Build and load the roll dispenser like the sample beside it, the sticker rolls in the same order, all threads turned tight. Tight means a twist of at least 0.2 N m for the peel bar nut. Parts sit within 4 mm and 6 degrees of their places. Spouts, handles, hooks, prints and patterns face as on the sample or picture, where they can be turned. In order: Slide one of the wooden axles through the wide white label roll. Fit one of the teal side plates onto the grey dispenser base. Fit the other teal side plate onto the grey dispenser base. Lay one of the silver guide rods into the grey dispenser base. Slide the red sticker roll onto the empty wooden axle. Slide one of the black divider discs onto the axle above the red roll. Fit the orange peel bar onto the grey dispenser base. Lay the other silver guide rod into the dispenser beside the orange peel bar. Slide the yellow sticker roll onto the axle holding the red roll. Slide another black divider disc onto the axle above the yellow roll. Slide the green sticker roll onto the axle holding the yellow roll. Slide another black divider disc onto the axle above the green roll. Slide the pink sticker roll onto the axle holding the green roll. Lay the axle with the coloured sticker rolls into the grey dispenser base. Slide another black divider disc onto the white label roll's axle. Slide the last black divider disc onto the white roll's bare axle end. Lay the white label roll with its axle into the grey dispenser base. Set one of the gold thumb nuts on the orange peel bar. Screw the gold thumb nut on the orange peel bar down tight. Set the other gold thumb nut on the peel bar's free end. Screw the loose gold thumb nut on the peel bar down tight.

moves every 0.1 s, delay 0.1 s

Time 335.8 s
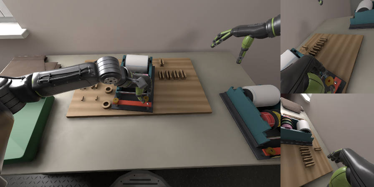C552 R586582367481598505431483570096t515488623i521606624m504607626r488607621l472604602e622554276 L507613332520597484437500422011t515473625i515438625m507456566r490458559l478459553e407572301 E500552

L501501497
hold
hold
L499499500501500500500
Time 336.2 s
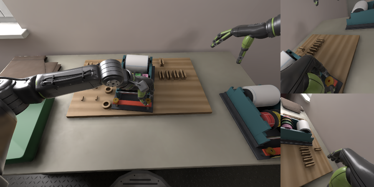C552 R587581367481598506431483570096t515488623i521606624m504607626r488607621l472604602e622554276 L508613331520597484437500423010t515472625i515437625m507456566r490459559l478459553e408572301 E500552

L500501500502500500500
L500502499502500500500
L499503498
L499504499
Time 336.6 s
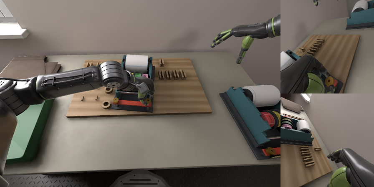C552 R587581367481598506431483570096t515488623i521606624m504607626r488607621l472604602e622554276 L508614331519597486437501423010t515472625i515437625m507456566r490459559l478459553e408573301 E500552

L499504499
L499504499
L499504499
hold
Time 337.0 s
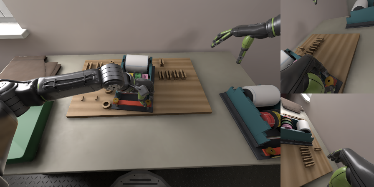C552 R587581367481598506431483570096t515488623i521606624m504607626r488607621l472604602e622554276 L508617331520597486437501423011t515473625i515438625m507456566r490459559l478459553e408574300 E500552

hold
Lt501494499i501505499l500500501
Lt500498500i500502500l500500501
Lt500501500i500499500l500500499
Lt500503500i500497500l500500499
Lt500504500i500496500
hold
Lt500501500i500497500m500500502r500500502l501501502
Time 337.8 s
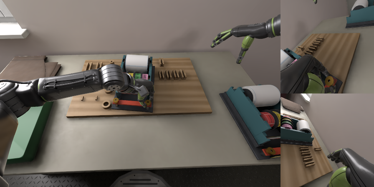C552 R587581367481598506431483570096t515488623i521606624m504607626r488607621l472604602e622554276 L508617331519597486437501423016t515476625i515434626m507456566r490459559l478459553e408574300 E500552

Lt500499500m500499503r500502503l501502503
Lm500499504r500502504l500501502
Ll500500502
Lr500500502l500500502
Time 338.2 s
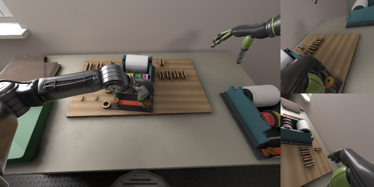C552 R586581367481598506431483570096t515488623i521606624m504607626r488607621l472604602e622554276 L508617331519597486437501423017t515476625i516432626m507455570r490461563l478460556e408574300 E500552

Lm500500502r500500502
L499499499501500501500r500500502l500500502
L500499498504500506500
L501499497508500511500m499500501r500499501l501500502
L501498496510500513500r500499501
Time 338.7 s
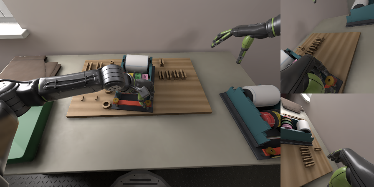C552 R587581367481598506431483570096t515488623i521606624m504607626r488607621l472604602e622554276 L508617331514599490437501423017t515476625i516432626m507455572r490461565l478460558e411573302 E500552

L501498497509500512500m500501501
L500498498506500508500
Lm500501501
Lm500501501
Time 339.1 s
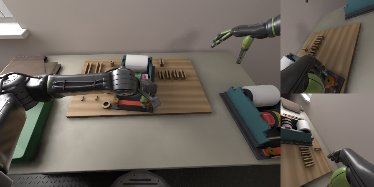C552 R586582367481598506431483570096t515488623i521606624m504607626r488607621l472604602e622554276 L507617331499600500437500423017t515476625i516432626m506456573r490460566l479461559e415571305 E500552

Lm500500501
Lt500494500i500506500
L499499499500500499500
L499499498t500494500i500506500
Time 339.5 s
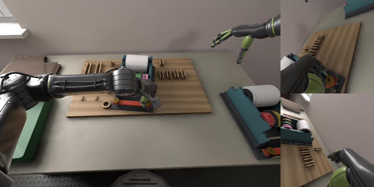C552 R586581367481598506431483570096t515488623i521606624m504607626r488607621l472604602e622554276 L507617331499600500437500423012t515473625i516434626m506456574r490460566l479461559e415571305 E500552

L499499498500500499500t500498499i500503499
Lt500492498i501510497m500500499r500500499l500500499
Lt501486496i502516495m500500497r500500497l500500497
L499499499500503500500t502483495i503519494
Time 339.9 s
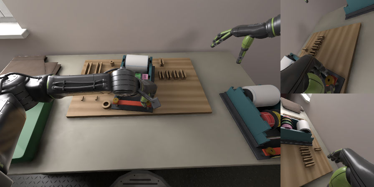C552 R586581367481598506431483570096t515488623i521606624m504607626r488607621l472604602e622554276 L507617331500600500437500423010t515471625i515435626m506456574r490460566l479461559e415571305 E500552

L499499499500520500500m500500497r500500497
L499499499500537500500t502483495i503519494m500500497r500500497l501499498e486481499
L499499499500543500500m500500497l501499498
L499498499500542500500m500500497r500500497l500499498
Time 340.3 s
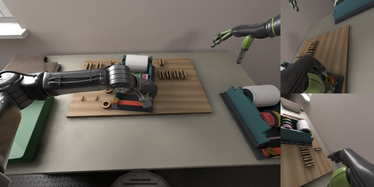C552 R586581367481598506431483570096t515488623i521606624m504607626r488607621l472604602e622554276 L507617331500600500417500444008t516470624i515436626m507456570r490460562l479460556e412567304 E500552

L499498499500540499500
L499498499500541499500m500500497r500500497l500500498
L499498499500539500500
L499498499500525499500t500483495m500500497r500499498l500499498
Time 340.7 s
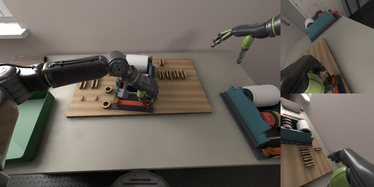C552 R586581367481598506431483570096t515488623i521606624m504607626r488607621l472604602e622554276 L507616331500600500400500501009t516470625i515436626m507456567r490460559l479459554e414565306 E500552

L499498499500509499500
Lm500499498r499499499l500499499
hold
Lt500487496i503514495r500499499
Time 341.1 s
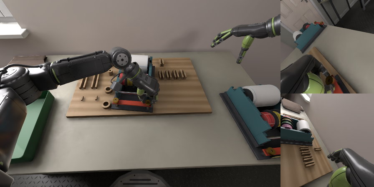C552 R586581367481598506431483570096t515488623i521606624m504607626r488607621l472604602e622554276 L507616331501600500403501523009t516470625i515437626m507455564r490459557l478458552e417567307 E500552

Lt500496499i501505499m500501500r501500500
Lt500501500i500499500m500501501
Lt500503500i499497500
Lt500505500i499495500
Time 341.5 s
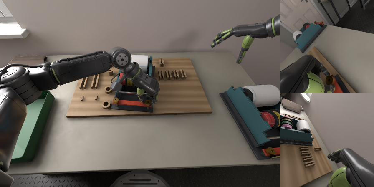C552 R586581367481598506431483570096t515488623i521606624m504607626r488607621l472604602e622554276 L507616331501600500403501523010t516471625i515435626m507456564r491459557l478458552e417567307 E500552

Li500496499m500500502r499500503l500502503
Lt499502500i500498500m500501507r499501504l500501503
Lm500501507r499499505l500502505
L499500499501500500500i500501500m499500506r500501505
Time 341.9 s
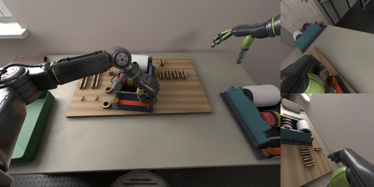C552 R586581367481598506431483570096t515488623i521606624m504607626r488607621l472604602e622554276 L507616331501600500403500523017t516475625i515431625m507456567r490459559l478460554e417567307 E500552

L495500498507500499500r500500504l500500503
L491499497512500498500t500499500m500500502r500501503l501500502
L486499494509500498500m500500502r500500502
L486499490
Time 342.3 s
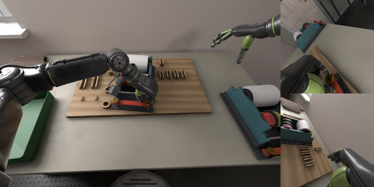C552 R586581367481598505431483570096t515488623i521606624m504607626r488607621l472604602e622554276 L506616331502600509403500523017t515475625i515429626m506457573r490460565l478460558e413566305 E500552

L507500488i501507499l500500501e503498502
L527500490i501510499e523497511
L521499501i501505499
L503498511i500501500
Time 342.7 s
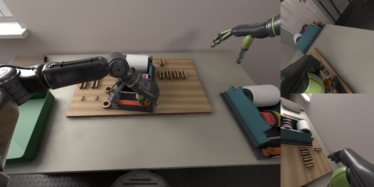C552 R587581367481598506431483570096t515488623i521606624m504607626r488607621l472604602e622554277 L510617327502599512403499523018t517478625i515433625m506457574r490460566l479461559e416565307 E500552

L503498515t496495499i500499500
L508499515t493494498
L492499513t493491498
L472499508t495489498
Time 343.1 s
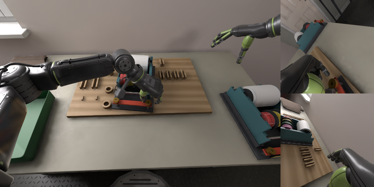C552 R587581367481598506431483570096t515488623i521606624m504607626r488607621l472604602e623554276 L512616333502599512403499523020t515479625i516432625m506457574r490460566l478461559e418566307 E500552

L477499497t499496499
L495499486t502501500
L495500482t503503501
L490499484i501506499
